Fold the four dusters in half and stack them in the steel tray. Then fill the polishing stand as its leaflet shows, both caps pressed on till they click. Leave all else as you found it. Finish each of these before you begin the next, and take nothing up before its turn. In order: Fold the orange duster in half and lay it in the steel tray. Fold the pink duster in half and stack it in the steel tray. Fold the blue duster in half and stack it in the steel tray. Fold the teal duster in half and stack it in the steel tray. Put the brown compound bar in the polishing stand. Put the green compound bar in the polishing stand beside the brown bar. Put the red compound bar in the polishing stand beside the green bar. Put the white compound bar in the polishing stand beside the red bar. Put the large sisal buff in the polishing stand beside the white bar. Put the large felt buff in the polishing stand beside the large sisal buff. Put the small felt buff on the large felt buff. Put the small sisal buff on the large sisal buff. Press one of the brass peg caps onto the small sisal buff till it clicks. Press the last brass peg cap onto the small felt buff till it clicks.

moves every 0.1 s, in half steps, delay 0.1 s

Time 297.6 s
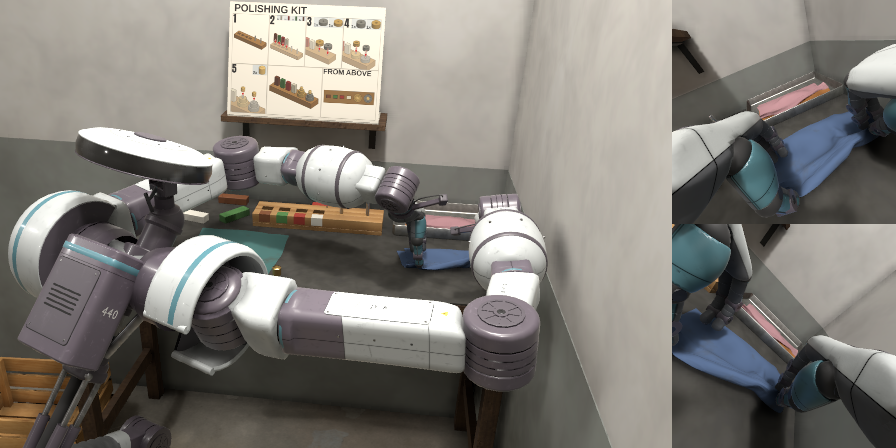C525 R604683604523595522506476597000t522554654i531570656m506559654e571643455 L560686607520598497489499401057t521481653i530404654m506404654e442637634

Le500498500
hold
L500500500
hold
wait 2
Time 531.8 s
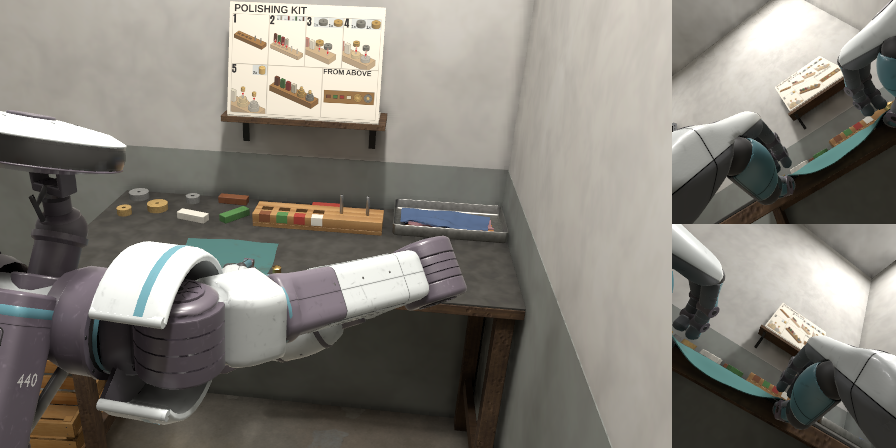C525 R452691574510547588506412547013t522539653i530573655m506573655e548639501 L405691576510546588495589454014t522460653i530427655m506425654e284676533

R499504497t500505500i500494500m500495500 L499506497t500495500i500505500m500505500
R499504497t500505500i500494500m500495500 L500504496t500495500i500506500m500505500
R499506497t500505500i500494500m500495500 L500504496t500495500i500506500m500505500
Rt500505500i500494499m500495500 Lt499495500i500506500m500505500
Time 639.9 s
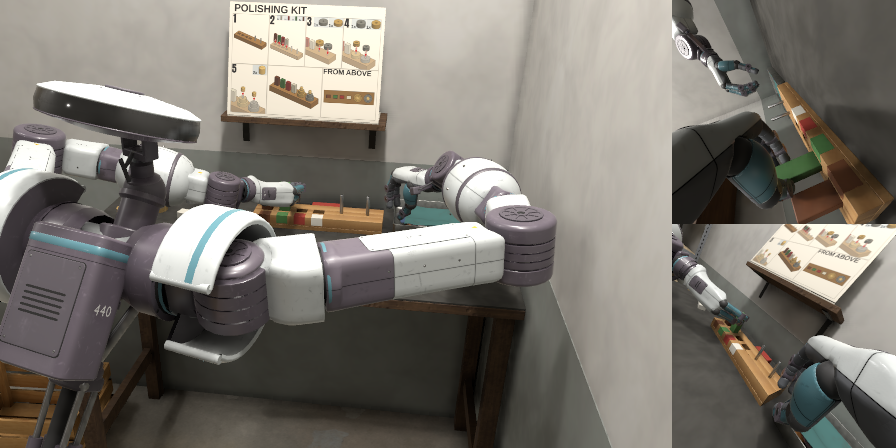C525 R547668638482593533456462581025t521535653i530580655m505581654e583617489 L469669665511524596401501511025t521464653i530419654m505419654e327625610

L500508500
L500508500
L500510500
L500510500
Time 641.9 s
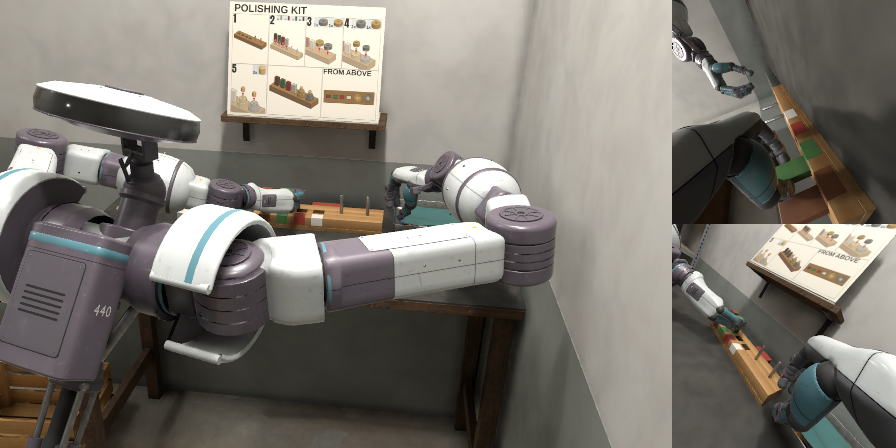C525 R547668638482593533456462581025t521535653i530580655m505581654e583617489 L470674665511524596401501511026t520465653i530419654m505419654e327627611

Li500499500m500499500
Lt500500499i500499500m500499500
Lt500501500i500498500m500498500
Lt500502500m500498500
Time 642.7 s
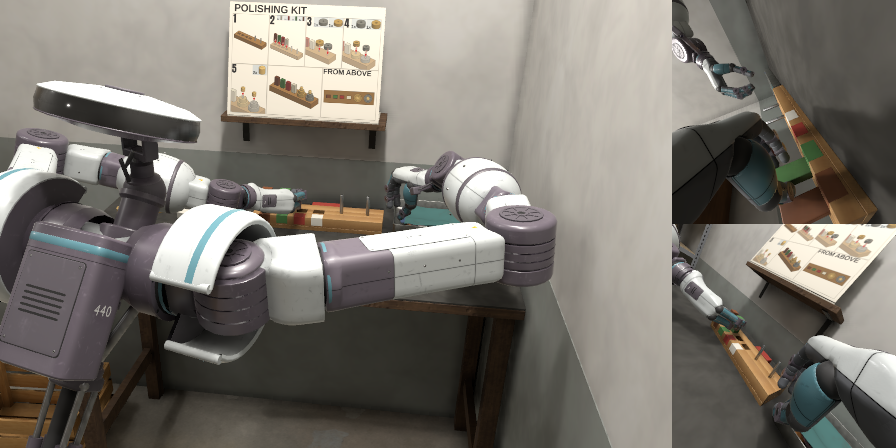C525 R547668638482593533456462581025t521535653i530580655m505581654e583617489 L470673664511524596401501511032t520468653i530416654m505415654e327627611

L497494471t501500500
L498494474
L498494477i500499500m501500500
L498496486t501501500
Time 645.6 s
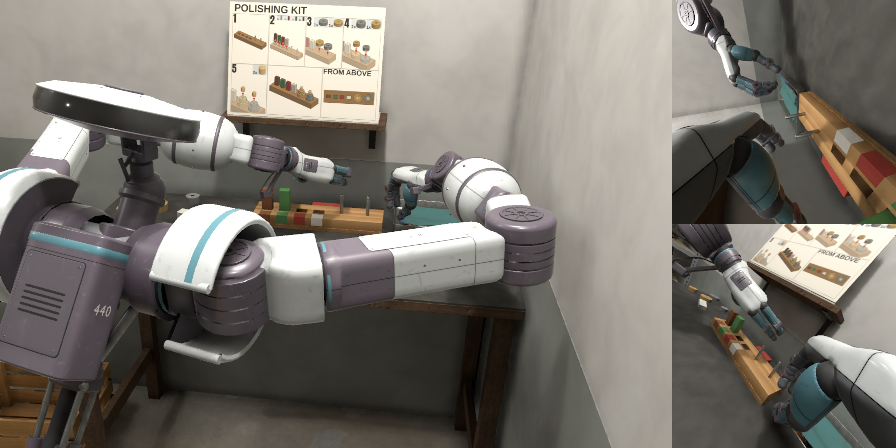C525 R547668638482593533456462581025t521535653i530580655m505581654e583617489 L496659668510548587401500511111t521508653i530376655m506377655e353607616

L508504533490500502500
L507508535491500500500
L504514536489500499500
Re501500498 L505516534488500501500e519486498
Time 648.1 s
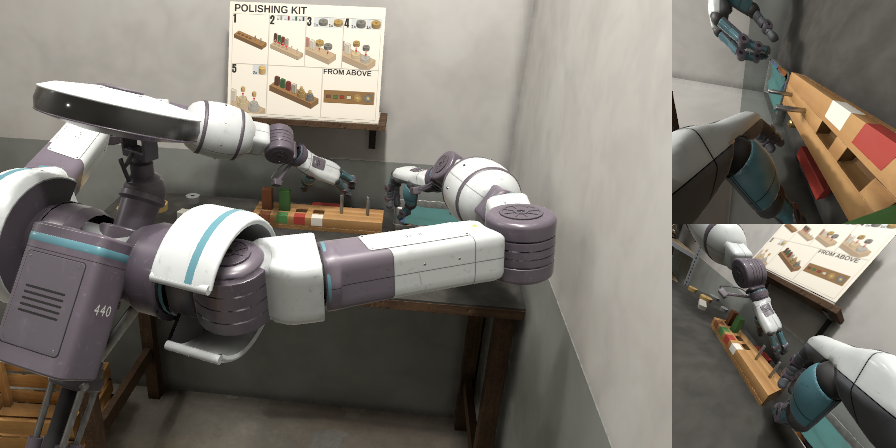C525 R547668638482593533456462581025t521535653i530580655m505581654e583616489 L499676688507574567401500511111t521508653i530376655m506377655e368602616

L500512500496500500500
L500512500496500500500
L499510502496500500500
L501510503496500500500
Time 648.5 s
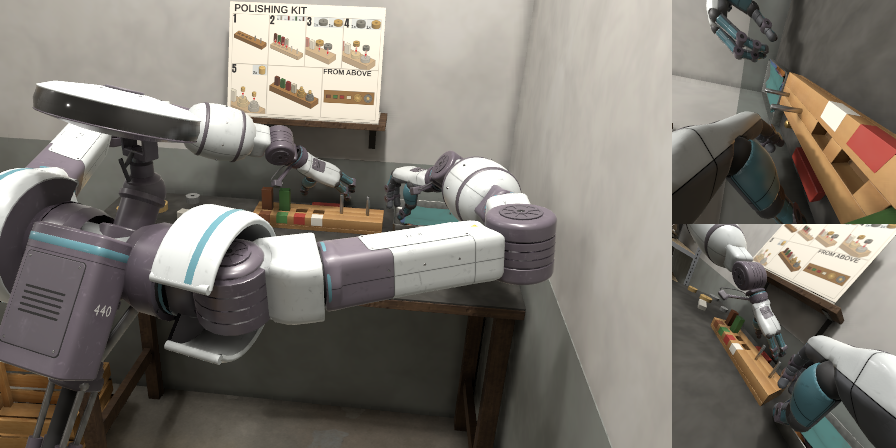C525 R547668638482593533456462581025t521535653i530580655m505581654e583616489 L499679688507576565401500511111t521508653i530376655m506377655e369603616

L501510503495500502500
L500512500495500502500
L500510500496500500500e504500500
L500510500496500500500
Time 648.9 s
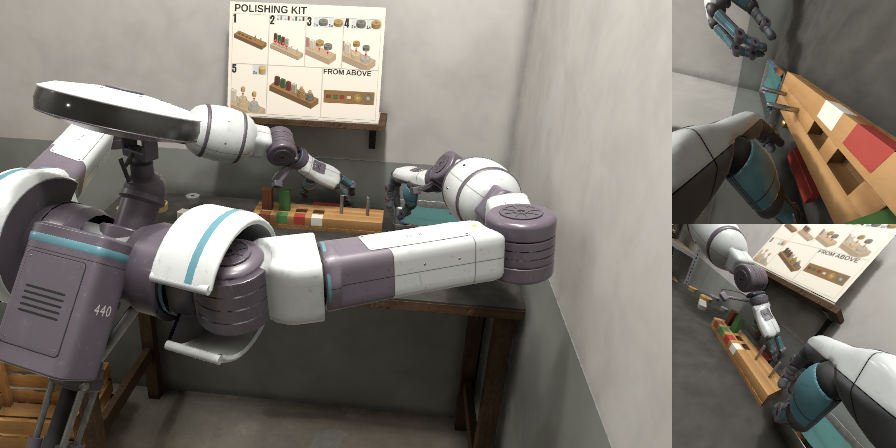C525 R547668638482593533456462581025t521535653i530580655m505581654e583616489 L499682688507578562401500511111t521508653i530376655m506377655e370605616

L500510500496500500500
L500512500496500500500
L500512500495500502500
L500512500493500501500
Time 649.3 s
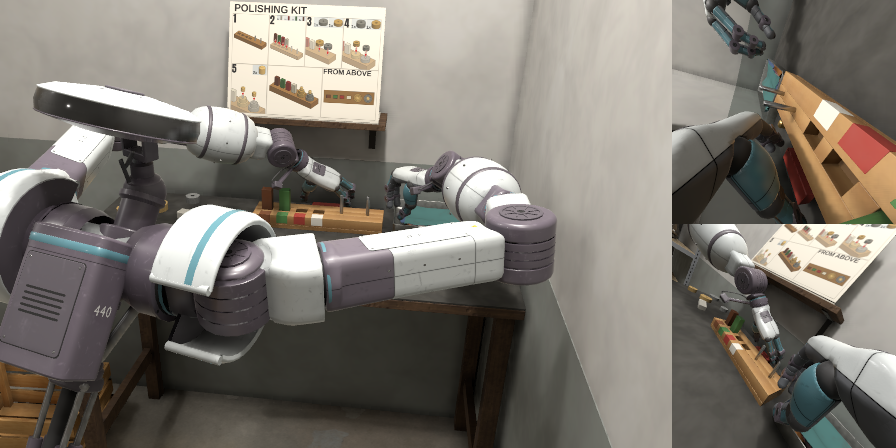C525 R547668638482593533456462581025t521535653i530580655m505581654e583617489 L499684688507580559401500511111t521508653i530376655m506377655e371606617

L502510501
L499512502496500500500
L500510500495500502500
L500510500495500502500
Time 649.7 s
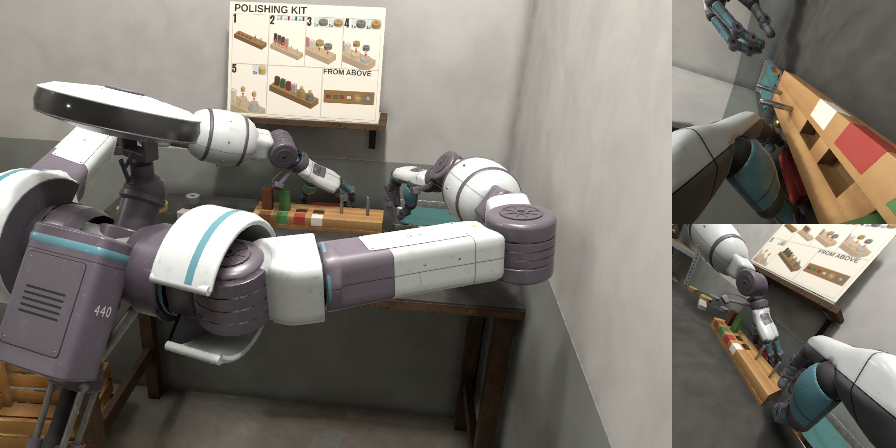C525 R547668638482593533456462581025t521535653i530580655m505581654e583617489 L499687688506583556401500511111t521508653i530376655m506377655e371609617

L502508501496500500500
hold
L500502500
hold
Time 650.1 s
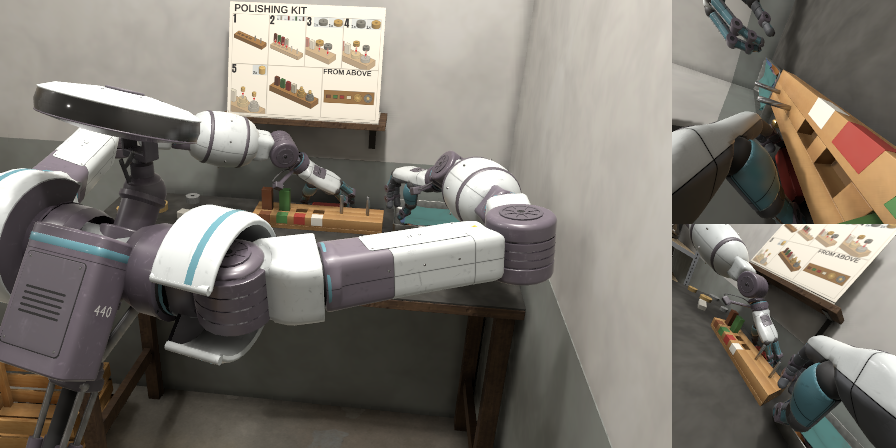C525 R547668638482593533456462581025t521535653i530580655m505581654e583617489 L499688688506584554401500511111t521508653i530376655m506377655e372611617

hold
Lt500496500i500503500m500503500
Lt500492500i500506500m500506500
Lt500490500i500509500m500510500
Lt500489500i500510500m500511500
Lt500489500i500510500m500511500
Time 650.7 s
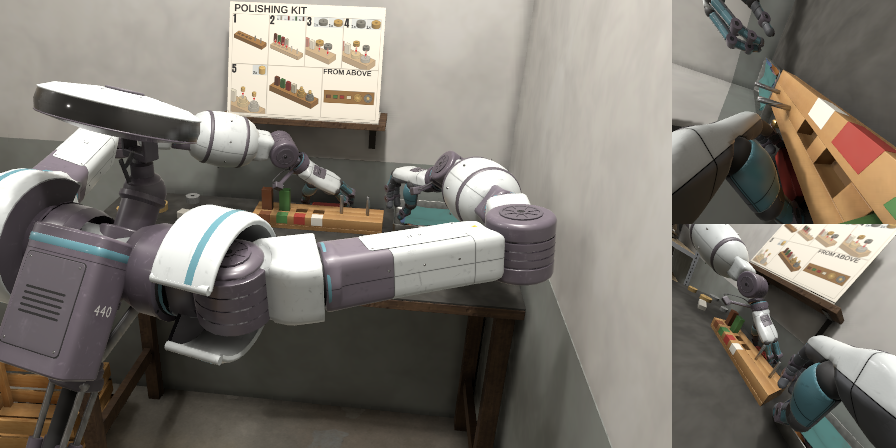C525 R547668638482593533456462581025t521535653i530580655m505581654e583617489 L499688688506584554401500511097t521500653i530383655m506382655e372611617

Lt500495500i500499500m500505500
Lt500501500m500505500
Lt500496500i500503500m500501500
Lt500491500i500507500m500502499
Lt500486500i500510500m500503499
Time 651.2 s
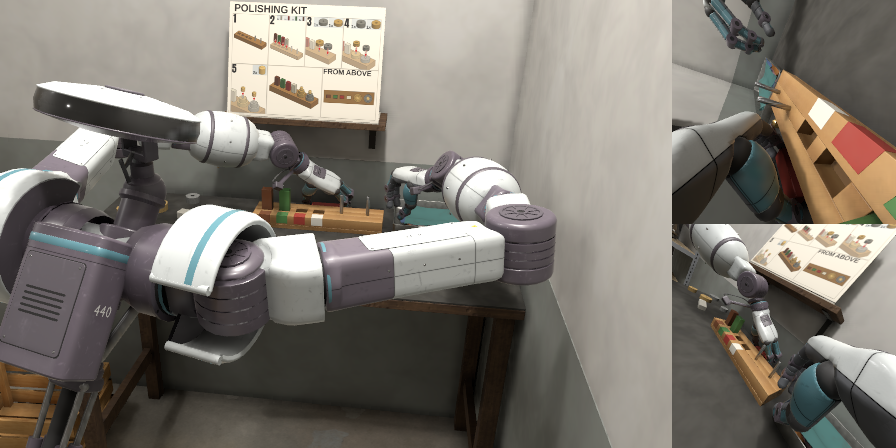C525 R547668638482593533456462581025t521535653i530580655m505581654e583617489 L499688688506584554401500511085t521495653i530387655m506391655e372611617

Lm500503500
Lt500486500i500509500m500504500
hold
hold
hold
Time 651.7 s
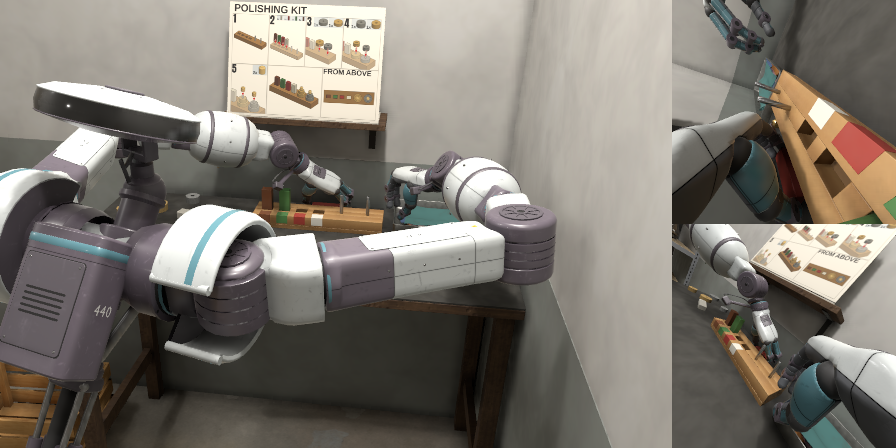C525 R547668638482593533456462581025t521535653i530580655m505581654e583617489 L499688688506584554401500511083t521494653i530388654m506392654e372611617

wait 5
L500496500502500501500
L500492500504500500500
L500486500507500499500e499478497
L498480499510500498500e497470496
L499474497512500499500
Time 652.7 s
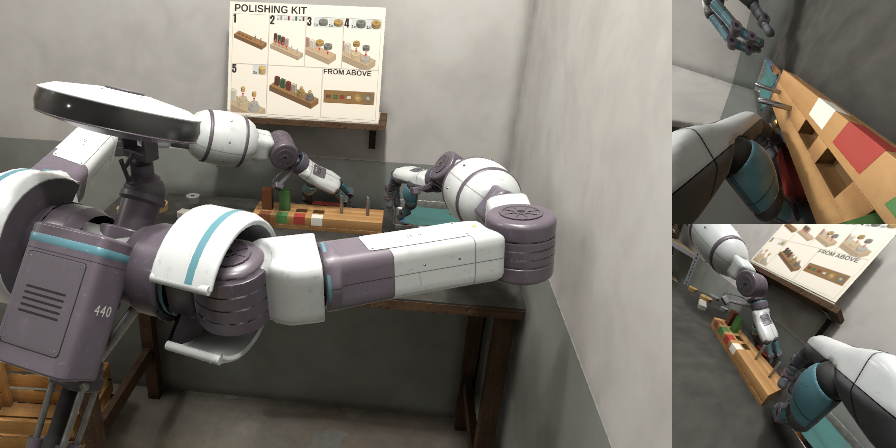C525 R547668638482593533456462581025t521535653i530580655m505581654e583617489 L499687688506583556401500511082t521493653i531388654m506393654e372608617

L499472497512500499500
L499474497512500499500t502487500i499510501
L501472498512500499500
L499474497510500498500e492480498
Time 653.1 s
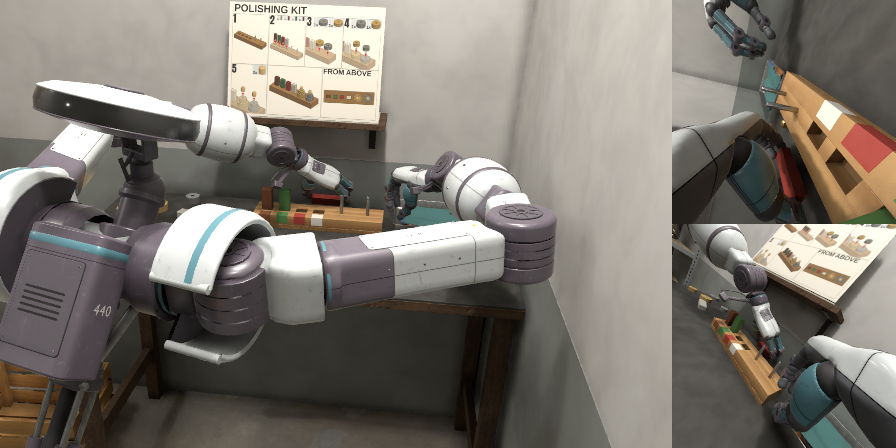C525 R547668638482593533456462581025t521535653i530580655m505581654e583616489 L499681688507577563401500511082t521493653i531388654m506393654e370603616

L499478497510500498500e492486498
L498484499507500499500e492492498
L501490498504500500500
L500494500
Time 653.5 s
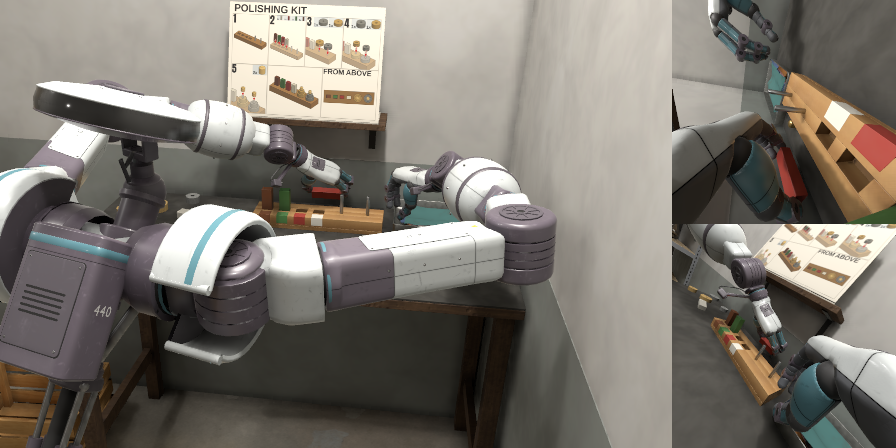C525 R547668638482593533456462581025t521535653i530580655m505581654e583617489 L499676688508573568401500511082t522493653i531387655m505394654e369600615

hold
hold
hold
L499494497503500499500
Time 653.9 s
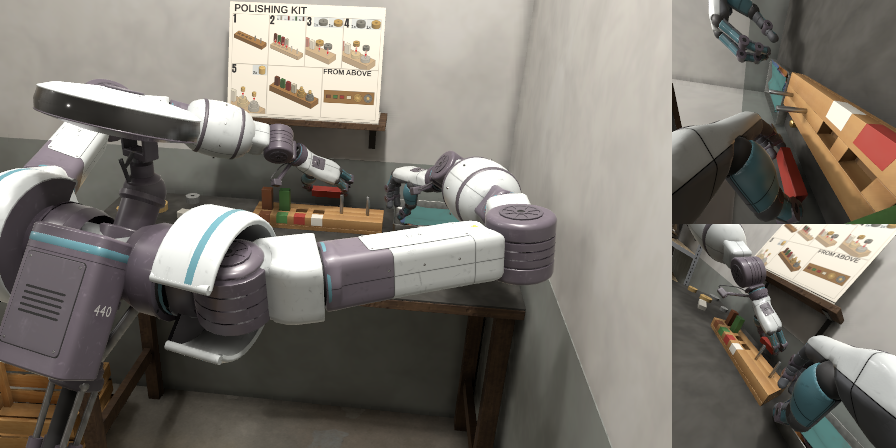C525 R547668638482593533456462581025t521535653i530580655m505581654e583617489 L499675688508572569401500511082t522493653i531387655m505394654e368600615

L498484495505500498500
L498474490507500499500
L498466483512500499500
L496464478514500498500
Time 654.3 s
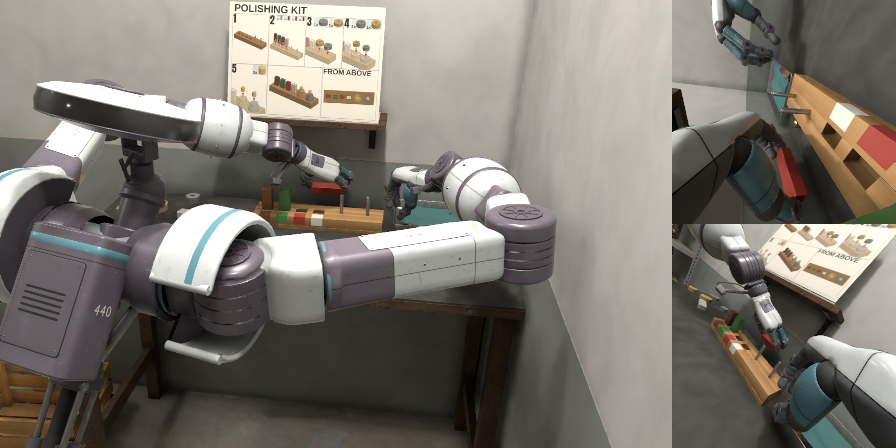C525 R547668638482593533456462581025t521535653i530580655m505581654e583617489 L499671687508569572401500511082t522493653i531387655m505394654e366599615

L493466474514500498500
L494466468512502499500
L494470463510500498500
L492472458510500498500e477494497
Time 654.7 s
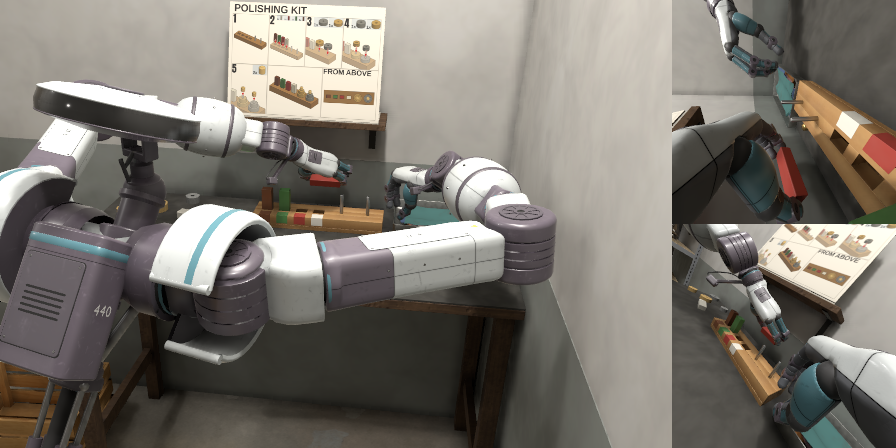C525 R547668638482593533456462581025t521535653i530580655m505581654e583617489 L498663681509561578401500512082t522493653i531387655m505394654e360600615

Re500506500 L490478454509500500500e478496495
L488480453509500500500e472500497
L488494453507500499500t500487500i498511500m501502500e474506498
L487494455503502499500e475498496
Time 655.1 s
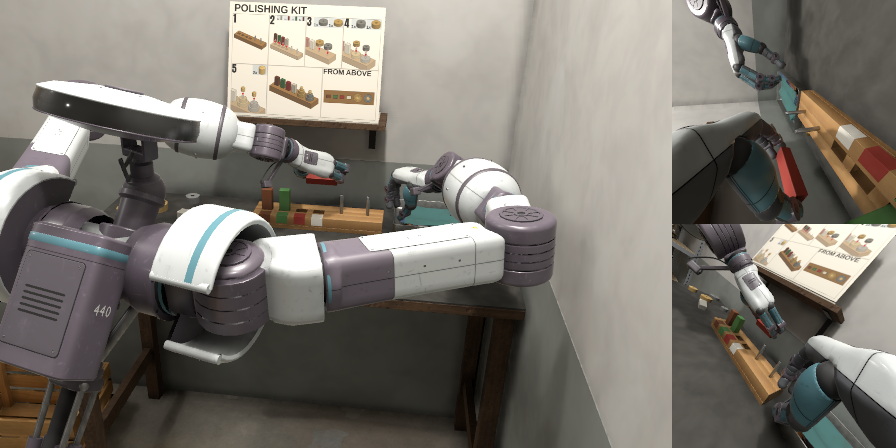C525 R547668638482593533456462581025t521535653i530580655m505581654e583617489 L495659671510556582401500512082t522493653i531387655m505394654e355600615

L484504453497504501500
L484502453495504502500
L479510453492504503500
L477512457493504501500
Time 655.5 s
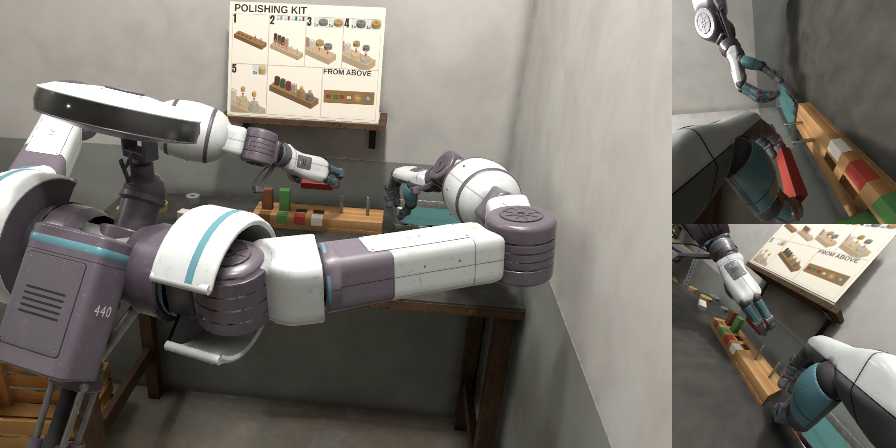C525 R547668638482593533456462581025t521535653i530580655m505581654e583617489 L492659661511557581401500514082t522493653i530388654m506394654e349600614

L475514460493504501500
L475516465493504501500
L475516465492504503500e477490493
L474518468490504502500
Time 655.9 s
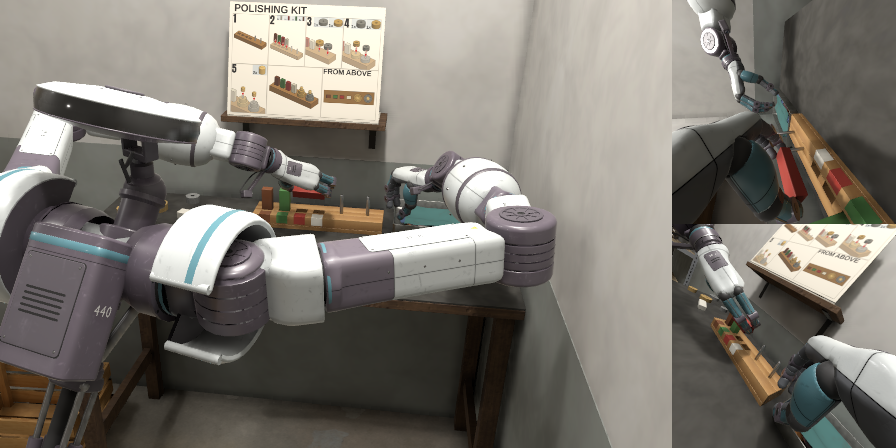C525 R547668638482593533456462581025t521535653i530580655m505581654e583617489 L486663652514561578401500517082t522493653i530388654m506394654e343601613

L472520472490506502500
L467528472490506502500
L467528476490506502500
L466532478489506503500
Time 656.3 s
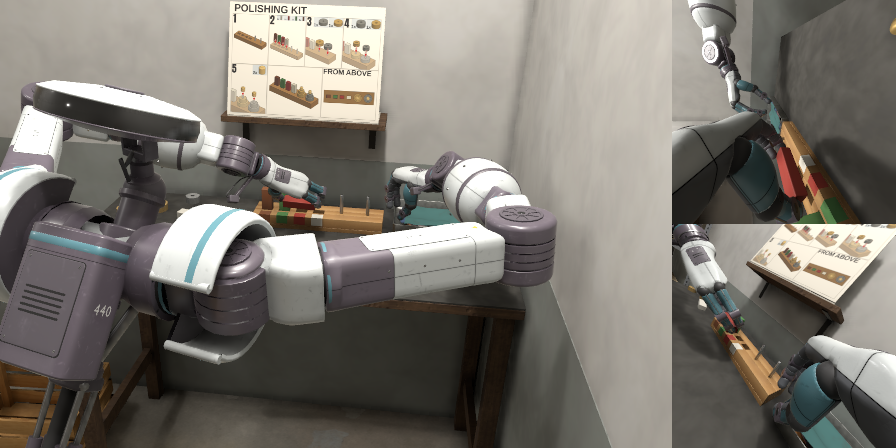C525 R547668638482593533456462581025t521535653i530580655m505581654e583617489 L480668646516567573402500521082t522493653i530388654m506394654e336600611

L467532481492506503500t499487500
L470534480490506502500
L469536482490506502500e478498491
L472534485492504503500
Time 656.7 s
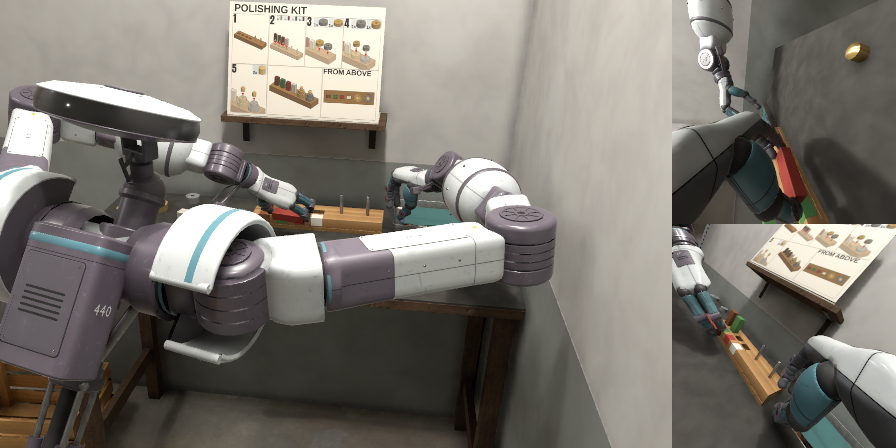C525 R547668638482593533456462581025t521535653i530580655m505581654e583617489 L473675641518572567403500526082t520493653i530388654m506394654e330602609

L473536486492502503500
L477536488492502503500
L482532491495502502500
L487524495497502501500
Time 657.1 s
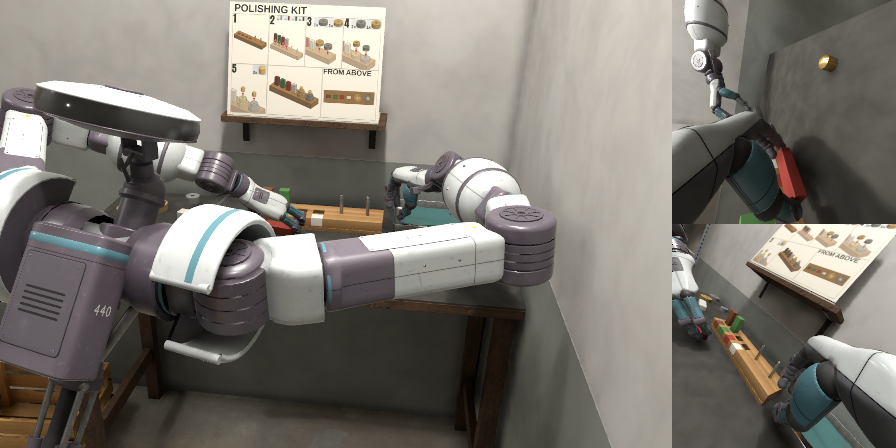C525 R547668638482593533456462581025t521535653i530580655m505581654e583617489 L468683638518575563404500528082t520493653i530388654m506394654e325603608

L490516497497502501500
L496508498497500501500
hold
L500500500
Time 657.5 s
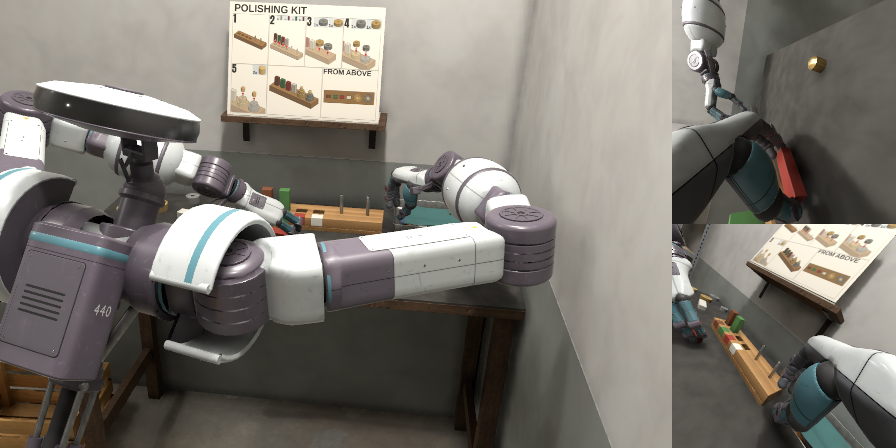C525 R547668638482593533456462581025t521535653i530580655m505581654e583617489 L466686638518577562404500529082t520493653i530388654m506394654e324605608

hold
hold
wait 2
L500504500t502487500
L500506500
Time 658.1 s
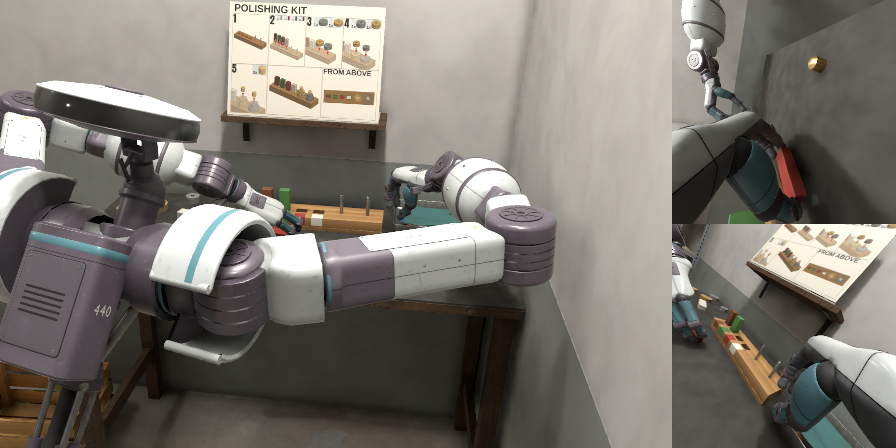C525 R547668638482593533456462581025t521535653i530580655m505581654e583617489 L466686638518577562404500528082t520493653i530388654m506394654e324605608

L500508500
L500506500
L500506500
L501506498
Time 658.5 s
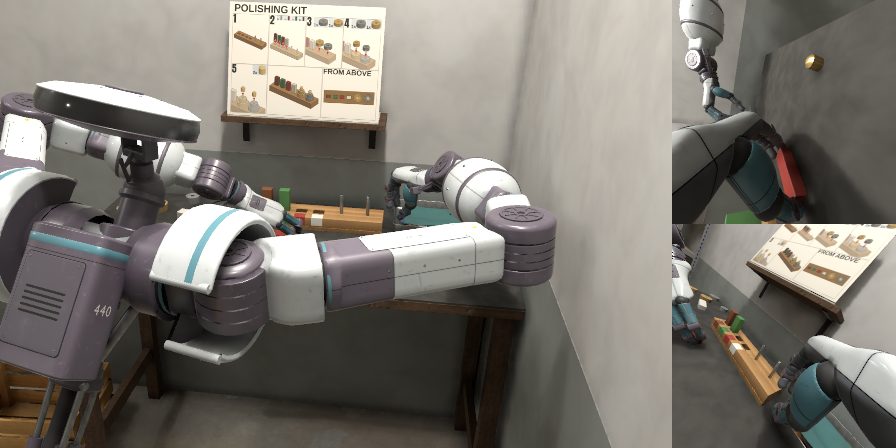C525 R547668638482593533456462581025t521535653i530580655m505581654e583617489 L466688638518577561404500528082t521493653i530388654m506394654e324606608

L500498500
L500498500
hold
hold
